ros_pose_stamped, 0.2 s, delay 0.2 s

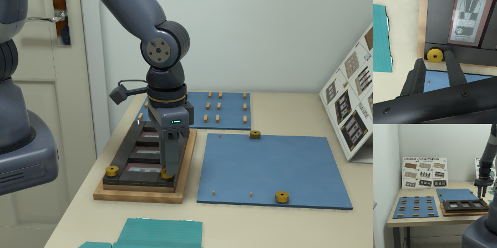R 321 -267 62, -1 1 -100, 23 97 0, 32. Base. Camera -37 -962 480, 46 80 -40, 86 -50 -2
pose: {position: {x: 0.3210, y: -0.2672, z: 0.0623}, orientation: {x: -0.114, y: -0.993, z: -0.003, w: 0.003}}
gripper: {position: 0.0318}
base: {forward: 0.0000, left: 0.0000, turn_left: 0.000}

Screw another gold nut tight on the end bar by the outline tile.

pose: {position: {x: 0.3750, y: -0.3129, z: 0.0719}, orientation: {x: -0.021, y: -1.000, z: -0.002, w: 0.003}}
gripper: {position: 0.0348}
